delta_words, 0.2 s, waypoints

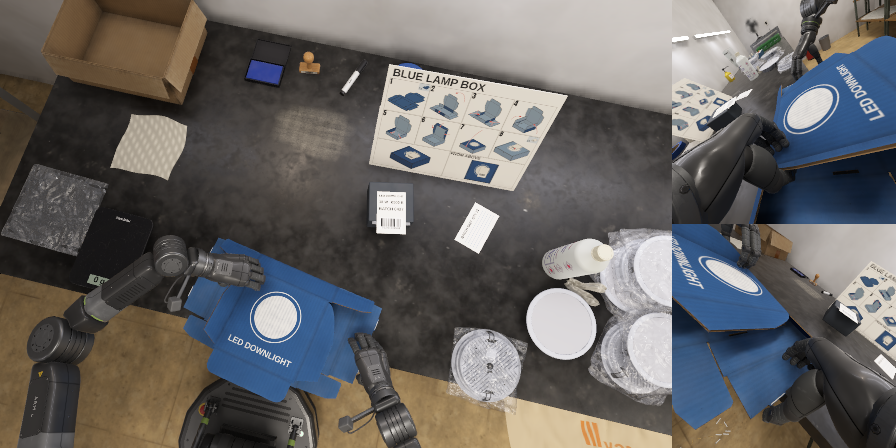R 56 1099 -100, -20 97 9, -18 -13 97, 81, tips 16 -1 125, 21 94 125, 2 95 125, -13 95 122, -28 94 107. L -224 1054 85, 18 97 -15, -98 19 6, 27, tips 16 -28 123, 20 -69 124, 4 -71 124, -12 -70 122, -28 -72 109. Base. Camera 1113, 0 97 23, 100 0 0

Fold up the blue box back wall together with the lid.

R left 2 down 7 near 2 tipnear 2 close 1t500500500i500500500m502499502r500500499l499502500 L down 13 near 9 tipleft 1 close 1t500500501i501499501m500500500r500502500l500502500 B500500500
